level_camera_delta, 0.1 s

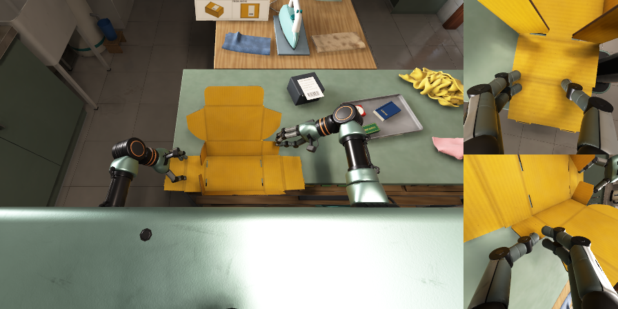R 185 690 360, -72 69 1, -68 -71 16, 3, tips 0 -11 145, 12 9 146, -12 9 146. L -193 755 285, 47 88 11, 12 6 -99, 64, tips 0 42 146, 12 -39 147, -12 -39 147. Base. Head 0 66. Camera 1628, 0 91 41, 100 0 0

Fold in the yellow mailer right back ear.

R520515533497494497500t500500501i500500500m500500500 L502511500502500500497t500495500i500500500m500496501 B500500500 E501500
